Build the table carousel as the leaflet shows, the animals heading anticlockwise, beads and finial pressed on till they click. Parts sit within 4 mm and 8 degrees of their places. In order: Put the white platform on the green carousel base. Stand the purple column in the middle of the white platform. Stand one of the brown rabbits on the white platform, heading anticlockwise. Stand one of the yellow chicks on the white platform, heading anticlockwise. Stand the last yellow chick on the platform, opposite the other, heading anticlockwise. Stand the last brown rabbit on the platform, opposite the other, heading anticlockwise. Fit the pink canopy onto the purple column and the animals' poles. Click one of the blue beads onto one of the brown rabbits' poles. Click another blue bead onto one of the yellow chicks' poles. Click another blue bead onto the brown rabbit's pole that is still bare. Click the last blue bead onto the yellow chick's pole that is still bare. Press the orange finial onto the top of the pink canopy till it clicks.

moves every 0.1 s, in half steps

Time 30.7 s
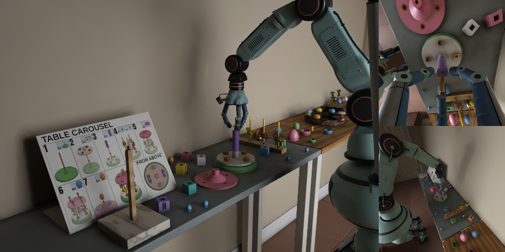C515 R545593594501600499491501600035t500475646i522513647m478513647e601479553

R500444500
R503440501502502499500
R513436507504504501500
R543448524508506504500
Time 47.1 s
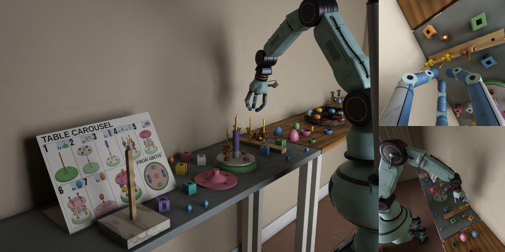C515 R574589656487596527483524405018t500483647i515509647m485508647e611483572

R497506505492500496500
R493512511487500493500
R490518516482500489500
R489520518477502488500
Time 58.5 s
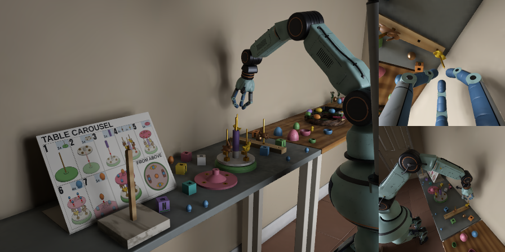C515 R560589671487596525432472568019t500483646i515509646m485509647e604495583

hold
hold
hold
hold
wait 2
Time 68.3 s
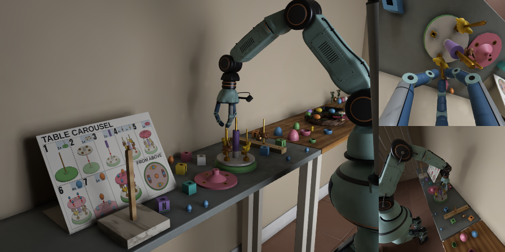C515 R536593606494600492428491431015t500485646i514508646m486508646e595485562

R518444511509490501500
R545454530513482502500
R571470551515478502500
R584488562517476501500
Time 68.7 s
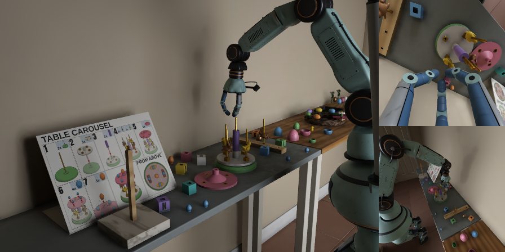C515 R545583612493600500437496423015t500485646i514508646m486508646e603479558

R591504564520474502500
R591512564521476500500
R591516564520476498500
R592518565520476498500
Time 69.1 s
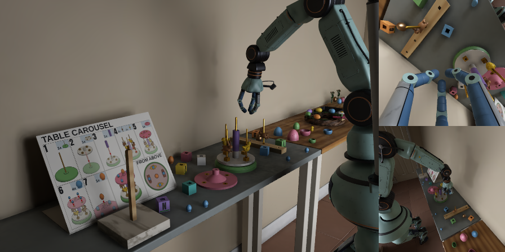C515 R565585626490599512453507412015t500485646i514508646m486508646e611476558

R589518564520476498500
R581514556520478496500
R567510548518482497500
R551506534512486498500
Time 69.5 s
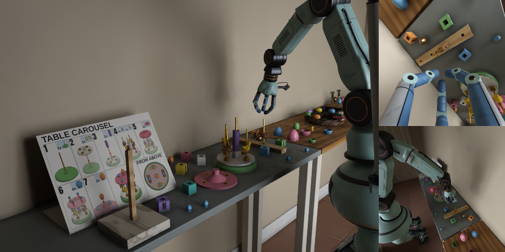C515 R582588639488596524469519407015t500485646i514508646m486508646e616476560

R535504525508492498500
R516502512506496498500
hold
hold
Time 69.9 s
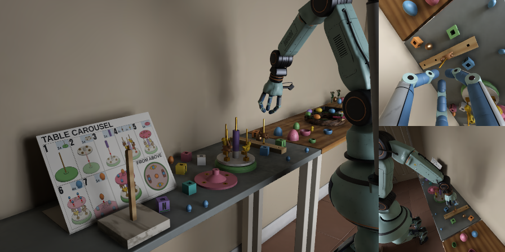C515 R587589643488595527473523407015t500485646i514508646m486508646e618475561

R500500500
hold
hold
hold
R497506505492500496500
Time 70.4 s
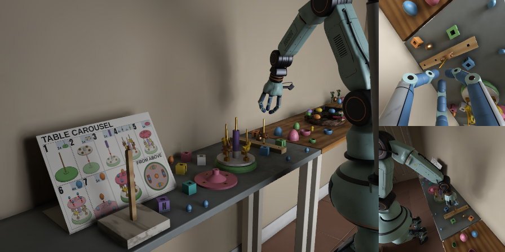C515 R587589643488596527473523406015t500485646i514508646m486508646e618475561

R493512511485500492500
R490518516480500490500
R490520520476500489500
R490522520475498487500
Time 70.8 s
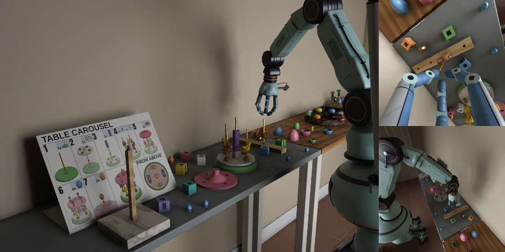C515 R585593646496599510474509404015t500485646i514508646m486508646e614481570

R491526518475498487500
R493530513480500490500
R496532508487500493500
R499534503492500496500
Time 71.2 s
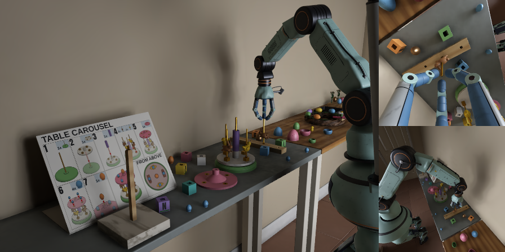C515 R584598648503600498475499403015t500485646i514508646m486508646e609490581

R500534500
R500522500
hold
hold
hold
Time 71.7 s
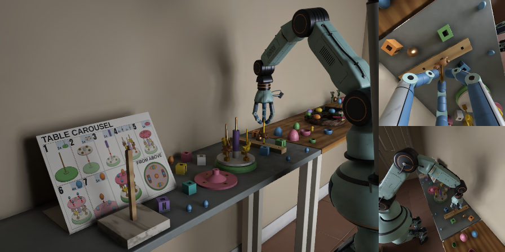C515 R584603648504600497475498403015t500485646i514508646m486508646e608492583

Rt500504500i496498500m504498500
hold
Ri496498500m504498500
Rt500504500i496498500m504498500
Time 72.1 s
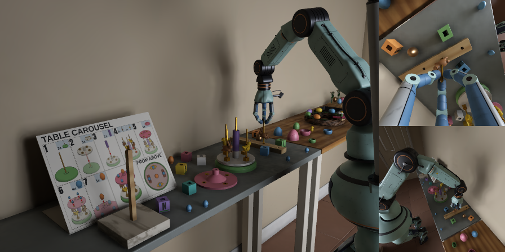C515 R584603648504600497475498403008t500489646i511506647m489506646e608492583

Ri496498500m504498500
Rt500504501i496498500m504498500
Rt500501500i497499499m502499499
Rt500504497i493496495m507496495
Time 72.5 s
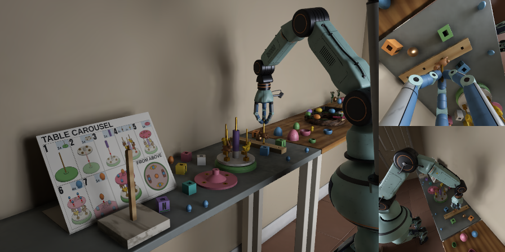C515 R584603648504600497475498403003t500491647i508505647m491505647e608492583

Rt500508494i489493492m511494492
Ri488493492m512493492
Ri489494493m511494493
Rm511494494
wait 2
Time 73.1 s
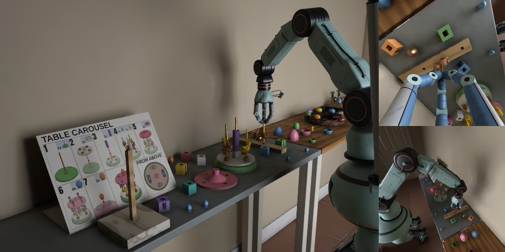C515 R584603648504600497475498403001t500492645i507504646m492504646e608492583

R500480500
R499458498
R496444493
R488440483501502502500
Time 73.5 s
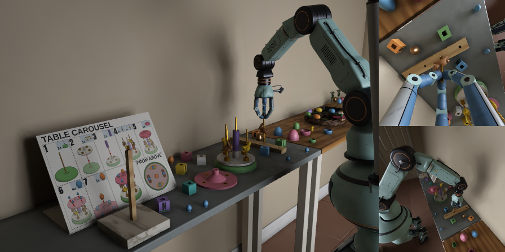C515 R584595647504600497475498403001t500492645i507504646m492504646e610489580

R471444455
R452452427501502502500
R440466410503504501500
R436478403501504502500
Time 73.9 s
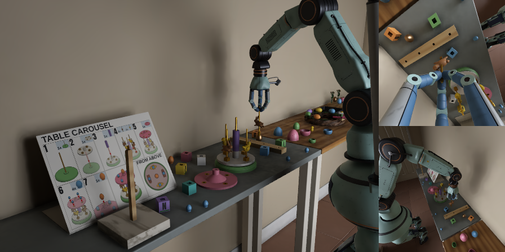C515 R575585633502600499473499404001t500492645i507504646m492504646e610481567

R434486403501504502500
R436490405
R443490411499502503500
R449490426499504503500
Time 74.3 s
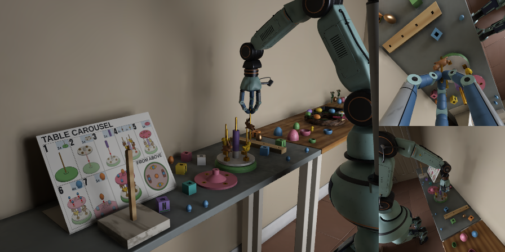C515 R561582613501600500471500404001t500492645i507504646m492504646e609476556

R464492444
R476494464
R488496483
R496498495
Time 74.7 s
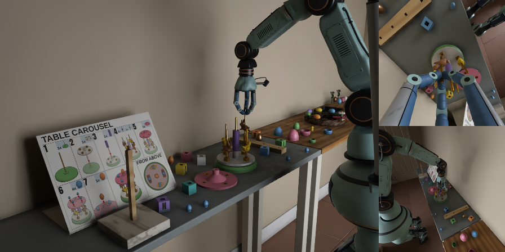C515 R555581604501600500469500405001t500492645i507504646m492504646e608475552

hold
hold
hold
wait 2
R501522502500496500500
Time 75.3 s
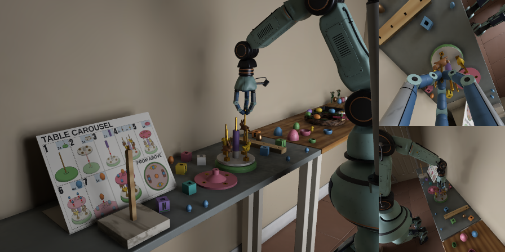C515 R555581604501600499470500405001t500492645i507504646m492504646e609475552

R501542502498492501500
R499548503496492501500
R499540503499492503500
R500524500
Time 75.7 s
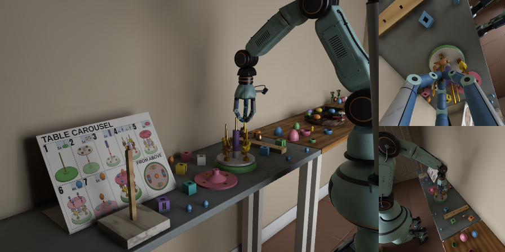C515 R555590604500600498475498403001t500492645i507504646m492504646e605478555

R501508497500498500500
hold
hold
hold
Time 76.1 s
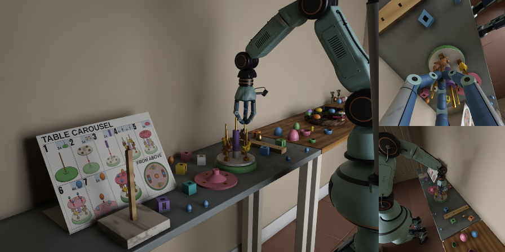C515 R555591604500600498476498403001t500492645i507504646m492504646e605478556

hold
hold
R500504500
R500510500
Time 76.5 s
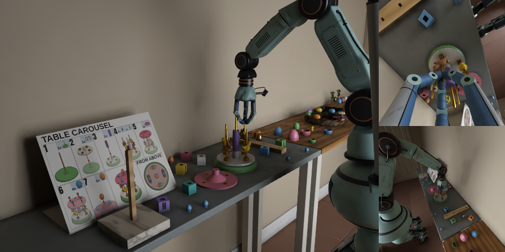C515 R555591604500600498476498403001t500492645i507504646m492504646e605478556

R500512500
R500510500
R500506500
hold
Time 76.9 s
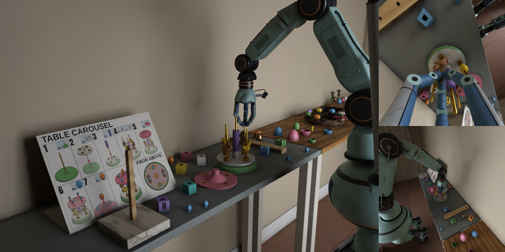C515 R555594604500600498476498403001t500492645i507504646m492504646e604479557

hold
R500514500t500508496i490495494m511493493
R500526500
R500520500
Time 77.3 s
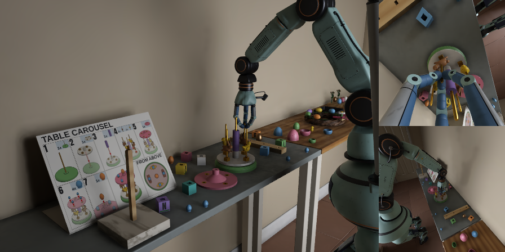C515 R555597604500600498476498403001t500492645i507504646m492504646e603480558

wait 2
Rt500507496i491495495m510494494
Rt500503499i496498498m505497498
Rt500499500i501500500m499500500
Rt500497500i502501500m498501500
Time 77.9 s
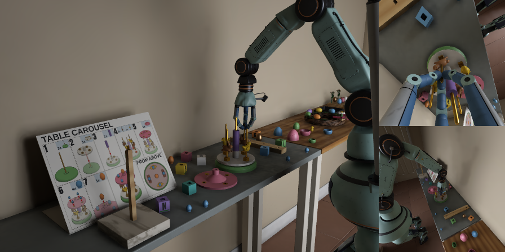C515 R555597604500600498476498403003t500491646i508504646m491504646e603480558

Rt500496500i504502500m496502500
Rt500494500i505504500m495504500
Ri505503500
hold
